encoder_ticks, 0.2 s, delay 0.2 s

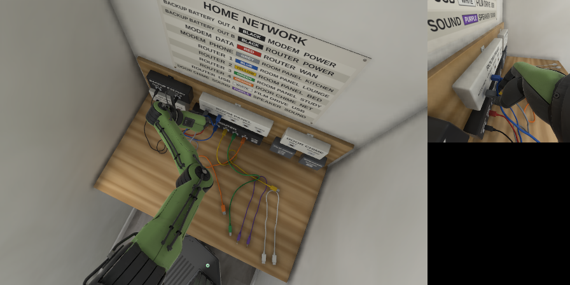R joints 11 45 67 -105 159, 329 -647 999, 11 -54 -83, -98 -22 1, 4, tips 15 33 125, 16 61 126, 7 43 74, -10 40 66. Torso joints 891. Base. Camera -6 -333 2063, 21 -23 -95, -76 -65 -1
2168,2560,2811,858,3861,4,15,33,125,16,61,126,7,43,74,-10,40,66,891,0,0,2048

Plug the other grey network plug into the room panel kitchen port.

2170,2560,2806,862,3859,0,18,61,112,21,30,112,7,43,69,-10,40,61,891,0,0,2048
